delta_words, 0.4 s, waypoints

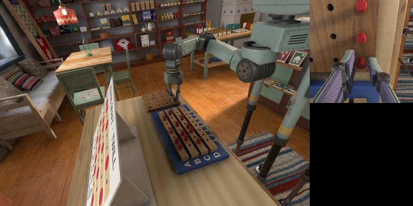R 61 420 691, 0 100 0, 96 0 27, 23. Base. Camera 472, -6 54 84, 99 11 0

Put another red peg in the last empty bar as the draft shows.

R down 1 tipaway 0 close 23 B500500500
